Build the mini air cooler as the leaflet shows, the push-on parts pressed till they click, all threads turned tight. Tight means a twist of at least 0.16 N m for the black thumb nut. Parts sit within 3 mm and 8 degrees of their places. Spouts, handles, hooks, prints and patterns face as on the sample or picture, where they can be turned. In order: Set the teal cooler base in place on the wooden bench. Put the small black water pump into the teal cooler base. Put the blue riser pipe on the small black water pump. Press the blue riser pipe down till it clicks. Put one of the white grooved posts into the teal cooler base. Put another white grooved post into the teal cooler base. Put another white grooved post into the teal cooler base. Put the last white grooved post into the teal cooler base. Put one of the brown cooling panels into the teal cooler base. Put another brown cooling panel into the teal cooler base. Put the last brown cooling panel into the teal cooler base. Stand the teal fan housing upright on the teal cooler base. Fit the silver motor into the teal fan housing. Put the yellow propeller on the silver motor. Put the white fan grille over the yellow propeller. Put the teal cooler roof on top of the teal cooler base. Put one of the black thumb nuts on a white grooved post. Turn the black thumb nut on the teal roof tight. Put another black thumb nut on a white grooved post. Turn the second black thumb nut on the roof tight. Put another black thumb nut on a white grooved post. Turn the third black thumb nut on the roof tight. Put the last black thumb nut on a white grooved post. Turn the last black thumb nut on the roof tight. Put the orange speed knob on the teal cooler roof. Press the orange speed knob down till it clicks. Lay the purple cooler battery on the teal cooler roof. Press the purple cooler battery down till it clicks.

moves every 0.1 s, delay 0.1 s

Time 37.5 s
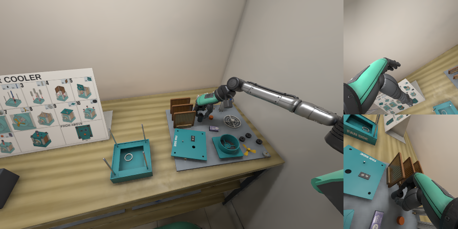C545 R541621370501600500406500534009t515530624i515565625m507545563r490542557l478541552e605556293 L452496360499600500524500403096t515512623i521394624m504394625r487393622l472396602e428505281 E486541

R500474500
R499462499
R496453498
R491451495
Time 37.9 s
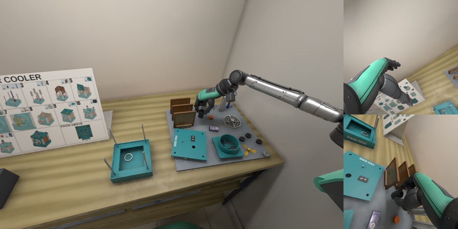C545 R541611370501600500406500534009t515530624i515565625m507545563r490543556l478541551e607553293 L452496360499600500524500403096t515512623i521394624m504394625r487393622l472396602e428504281 E486541

R482456489
R472464483
R461472477e496491506
R455477474
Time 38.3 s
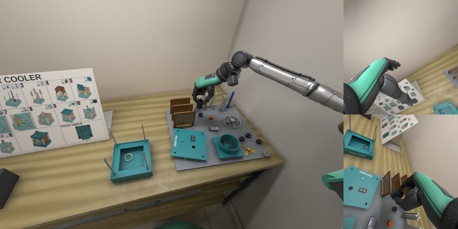C545 R534594366501600501406500534009t515530624i515565625m507545563r490543556l478541551e607549294 L452496360499600500524500403096t515512623i521394624m504394625r487393622l472396602e428505281 E486541

R452480472
R451482471499499501500
R451481471
R452483471
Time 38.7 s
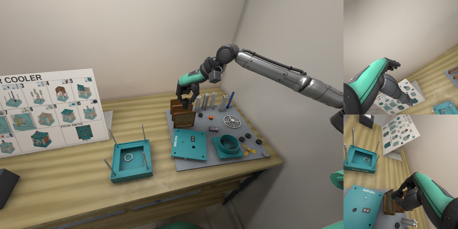C545 R515586356500600500406500534009t515530624i515565625m507545563r490543556l478541551e604547298 L452496360499600500524500403096t515512623i521394624m504394625r487393622l472396602e428505281 E486541

R451486471e478497517
R450492470e475498518
R450497470e471500518
R450501470500499501500e468503517
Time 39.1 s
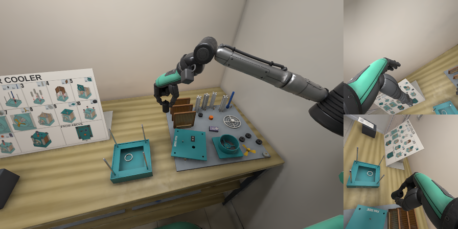C545 R498580346500600500406500534009t515530624i515565625m507545563r490543556l478541551e595547304 L452496360499600500524500403096t515512623i521394624m504394625r487393622l472396602e428505281 E486541

R449502470
R449504470
R451506471
R454509473
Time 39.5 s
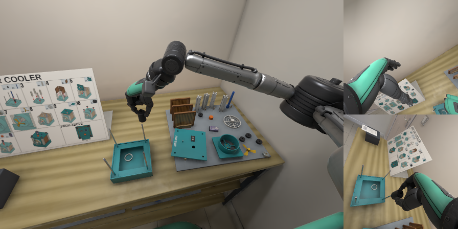C545 R475581332499600500405499533009t515530624i515565625m507545563r490543556l478541551e581548311 L452496360499600500524500403096t515512623i521394624m504394625r487393622l472396602e428505281 E486541

R463518478
R473529483
R485542491e490517498
R494552495e497520495
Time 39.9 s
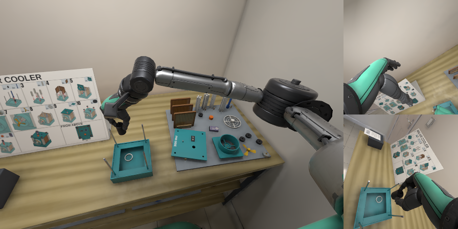C545 R460588323500600500405500533009t515530624i515565625m507545563r490543556l478541551e568552314 L452496360499600500524500403096t515512623i521394624m504394625r487393622l472396602e429505281 E486541

R499557499
R501557499
R501553500
R501546500
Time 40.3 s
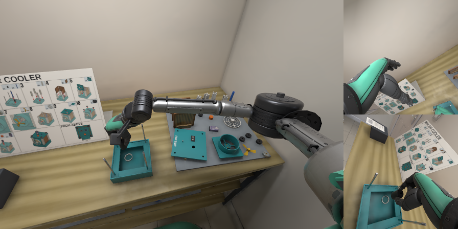C545 R458607322499600500405499533009t515530624i515565625m507545563r490543556l478541551e567561311 L452496360499600500524500403096t515512623i521394624m504394625r487393622l472396602e428504281 E486541

R500533500
R500520499
R500509500
hold
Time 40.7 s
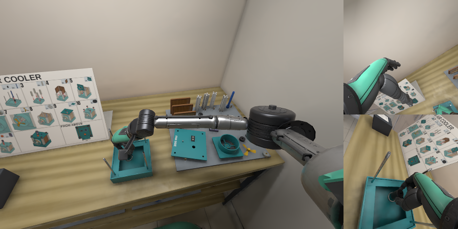C545 R458624321499600500405499532009t515530624i515565625m507545563r490543556l478541551e566567308 L452496360499600500524500403096t515512623i521394624m504394625r487393622l472396602e429505281 E486541

hold
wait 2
R500500500
R501501500500499500500
R501503500
